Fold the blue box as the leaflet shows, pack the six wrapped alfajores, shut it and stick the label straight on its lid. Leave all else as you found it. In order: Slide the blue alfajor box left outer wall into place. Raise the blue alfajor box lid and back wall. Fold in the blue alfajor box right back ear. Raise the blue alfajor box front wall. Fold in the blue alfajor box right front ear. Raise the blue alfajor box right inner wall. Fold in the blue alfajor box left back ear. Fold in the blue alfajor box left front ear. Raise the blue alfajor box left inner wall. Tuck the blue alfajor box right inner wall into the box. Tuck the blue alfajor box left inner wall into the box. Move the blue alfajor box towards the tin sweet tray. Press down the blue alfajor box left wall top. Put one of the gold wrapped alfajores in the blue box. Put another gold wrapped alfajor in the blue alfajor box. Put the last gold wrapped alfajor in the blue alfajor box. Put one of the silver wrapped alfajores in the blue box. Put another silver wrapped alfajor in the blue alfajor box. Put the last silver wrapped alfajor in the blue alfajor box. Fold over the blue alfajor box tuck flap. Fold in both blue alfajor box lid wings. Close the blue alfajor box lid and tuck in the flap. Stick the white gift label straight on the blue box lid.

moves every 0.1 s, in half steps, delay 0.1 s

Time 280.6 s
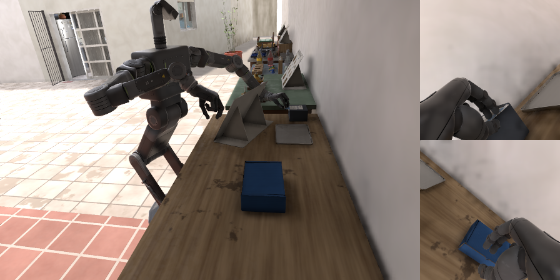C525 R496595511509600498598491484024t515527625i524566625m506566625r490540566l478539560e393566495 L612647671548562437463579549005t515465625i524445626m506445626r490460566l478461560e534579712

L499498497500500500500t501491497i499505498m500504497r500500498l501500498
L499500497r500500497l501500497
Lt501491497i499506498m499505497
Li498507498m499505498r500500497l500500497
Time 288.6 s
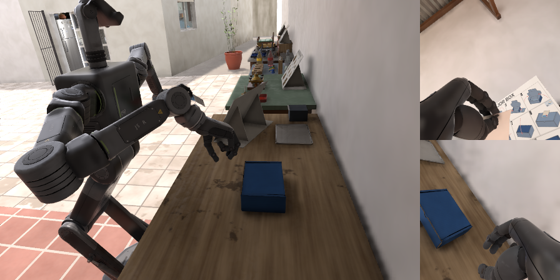C525 R503595423509600502596491527024t515527625i524566625m506566625r490540566l478539560e417566365 L462609642583547469456588516000t515459623i524449625m506448625r490457556l478458551e403541633

E458505
E424509
E392513
E367515
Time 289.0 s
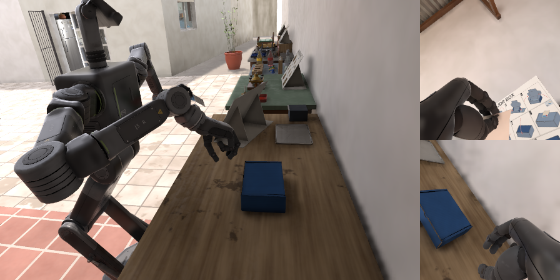C525 R503595423509600502596491527024t515527625i524566625m506566625r490540566l478539560e417566365 L462609642583547469456588516000t515459623i524449625m506448625r490457556l478458551e403541633

E353517
E351517
E363516
E386513
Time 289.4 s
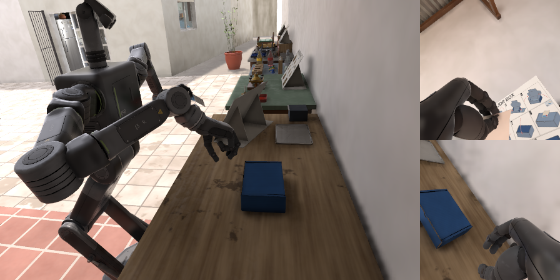C525 R503595423509600502596491527024t515527625i524566625m506566625r490540566l478539560e417566365 L462609642583547469456588516000t515459623i524449625m506448625r490457556l478458551e403541633

E418510
Lt500491497i498508497m500504498
hold
hold
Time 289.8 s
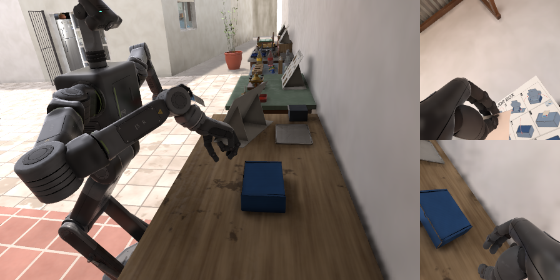C525 R503595423509600502596491527024t515527625i524566625m506566625r490540566l478539560e417566365 L462609642583547469456588516000t515460623i524449625m506448625r490457556l478458551e403541633

hold
hold
hold
hold
R511510502502496498500 L504492454498512498500
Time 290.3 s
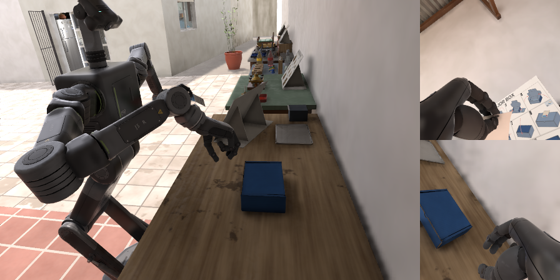C525 R503595423509600502596491527024t515527625i524566625m506566625r490540566l478539560e417566365 L462609642583547469456588516000t515460623i524450624m506448625r490457556l478458551e403541633

R522520505501490496500 L509486410495524495500
R526528508503488493500 L513482382492530493500
R528528508503488493500 L515482382490528494500
R527528510503488493500 L517484382491528496500
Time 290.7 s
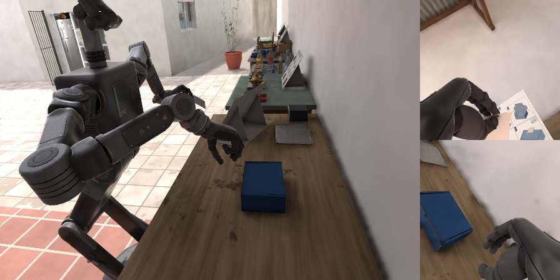C525 R506598425512599504594487533024t515527625i524566625m506566625r490540566l478539560e418568366 L464607625579543456461590519000t515460623i524450624m506448625r490457556l478458551e403539633

R527526512503486493500 L517486384493526497500
R527526510505488493500 L520488385493526497500
R527526510505488493500 L522488389493524497500
R527526510503488493500 L524490388493522497500
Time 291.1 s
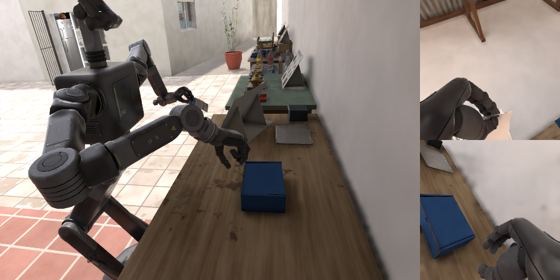C525 R512603427516598507590482540024t515527625i524566625m506566625r490540566l478539560e420571367 L467605603571538442467592520000t515460623i524450624m506448625r490457556l478458551e403537633

R527526510503488493500 L525490392494520499500
R527526510505488493500 L527492392494520499500
R526526508505488493500 L528494395496518499500e518530506
R527526510505488493500 L530494397496516501500e526530507
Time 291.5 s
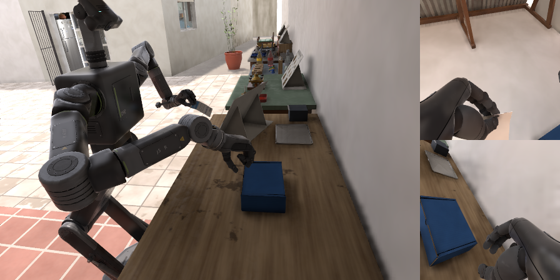C525 R517609430519597511585478547024t515527625i524566625m506566625r490540566l478539560e423574369 L471603582563535431470593520000t515460623i524450624m506448625r490457556l478458551e407540633

R527526510503486493500 L531494399496516501500e530536506
R525526511503488495500 L531496401496516501500
R525528511505488495500 L534496402496514501500
R527524510505488495500 L536496404497512503500
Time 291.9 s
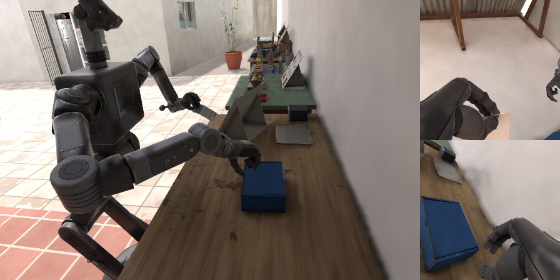C525 R522614432522596515580474554024t515527625i524566625m506566625r490540566l478539560e426577371 L477602562555533424473594521000t515460623i524450624m506448625r490457556l478458551e413547635

R526526508505488493500 L537496408497512503500
R527526510505488493500 L537498408496512501500
R525526511505488495500 L538498412496512501500
R527524510505488495500 L540498413497510503500
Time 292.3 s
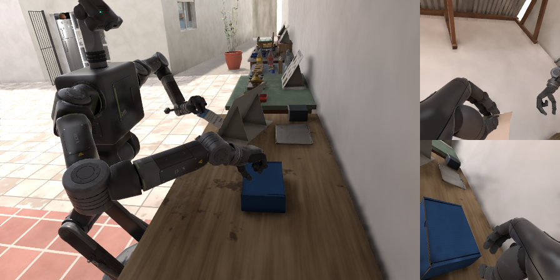C525 R527619435525595520574468559024t515527625i524566625m506566625r490540566l478539560e429581374 L484602544548532418473594521000t515460623i524450624m506448625r490457556l478458551e424556634

R525526511505488495500 L541498415498510502500
R525526511505488495500 L541498417498510502500
R523524511505488495500 L541498419498510502500
R516516507 L546502420499506504500e572542464
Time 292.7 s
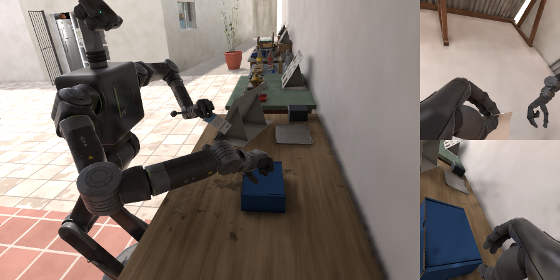C525 R532624437526593525568464564024t515527625i524566625m506566625r490540566l478539560e433586378 L492602527542531414473594521000t515460623i524450624m506448625r490457556l478458551e437567631

R507506503502496498500 L550504419499504504500t501490497m500503499e576540456
L557510416499500506500
L563516414502498510500
L570520411503492514500
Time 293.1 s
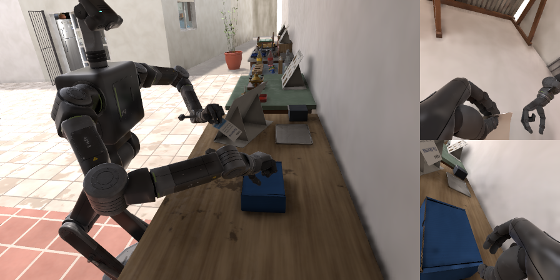C525 R534626438526593527565463566024t515527625i524566625m506566625r490540566l478539560e435588380 L502604511538532413470593521000t515460624i524450624m506447625r490457556l478458551e451575622

L575524412503490516500m499505497
L577530411503486516500
L577534415504484518500e560544419
L576536420502484518500
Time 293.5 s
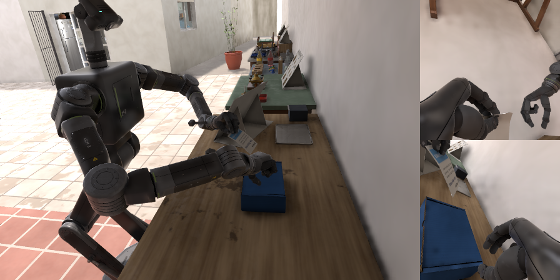C525 R534626438526593527566463566024t515527625i524566625m506566625r490540566l478539560e435588380 L517609493540537416460589520000t515460624i524450624m506448625r490457556l478458551e464585609

L573536424502482518500
L569538431502482518500
L562540439502482516500
L556540449501484514500
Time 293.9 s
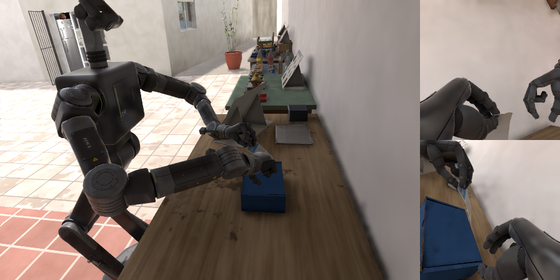C525 R534626438526593527566463566024t515527625i524566625m506566625r490540566l478539560e435588380 L532617478543543421447583517000t515460624i524450624m506448625r490457556l478458551e474593593

L548542457499486513500e520522432
L535540472500488510500
L523538483499492506500
L508534492
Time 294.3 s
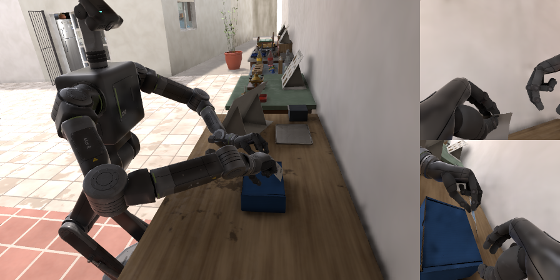C525 R534626438526593527566463566024t515527625i524566625m506566625r490540566l478539560e435588380 L540625470546546424439579512000t515460624i524450624m506448625r490457556l478458551e478597580

L498532500
L487528505500498500500
L481528506
L477526505
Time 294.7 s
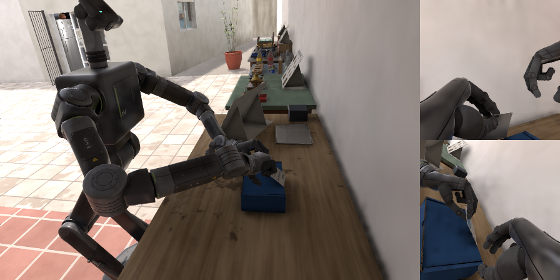C525 R534626438526593527566463566024t515527625i524566625m506566625r490540566l478539560e435588380 L540631470547547425439578511000t515460624i524450624m506448625r490457556l478458551e477601577

L477526505
L477528505
L479528505
L482528504
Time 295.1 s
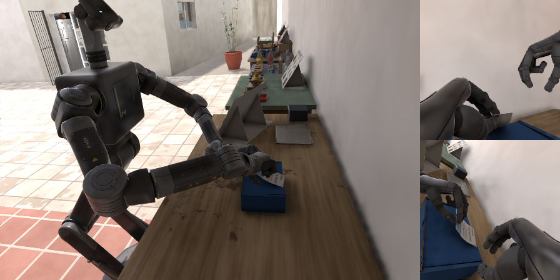C525 R534626438526593527566463566024t515527625i524566625m506566625r490540566l478539560e435588380 L536637471547547425439578510000t515460624i524450624m506448625r490457556l478458551e474604577

L487524505e497506495
L493514504
hold
L498498500
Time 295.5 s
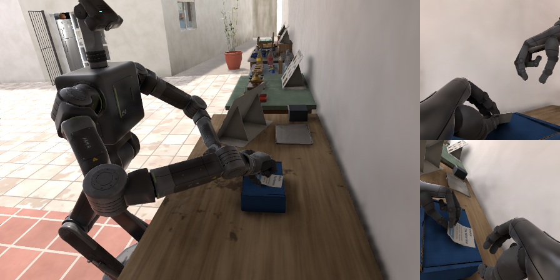C525 R534626438526593527566463566024t515527625i524566625m506566625r490540566l478539560e435588380 L534641471547547425439578511000t515460624i524450624m506448625r490457556l478458551e473606576

hold
hold
Lt502490496m500504498
hold
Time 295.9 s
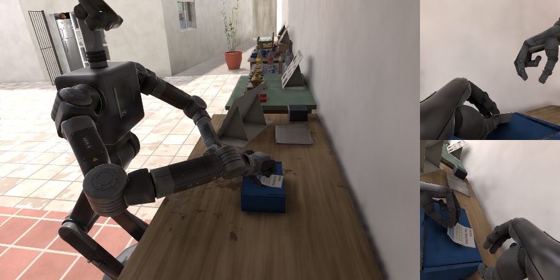C525 R534626438526593527566463566024t515527625i524566625m506566625r490540566l478539560e435588380 L534641471547547425439578511000t515460624i524450624m506448625r490457556l478458551e473606576

R497496503 L499498504
R495494505 L497498505
hold
hold
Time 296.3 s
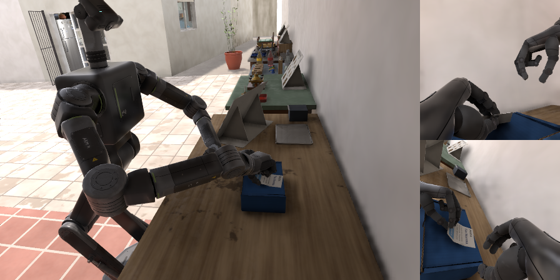C525 R534625438526593527566463566024t515527625i524566625m506566625r490540566l478539560e435588380 L533641471547547425439578511000t515460623i524450624m506447625r490457556l478458551e473606576

hold
L494496499500494500500
L489496496500488500500
L486498493500486500500
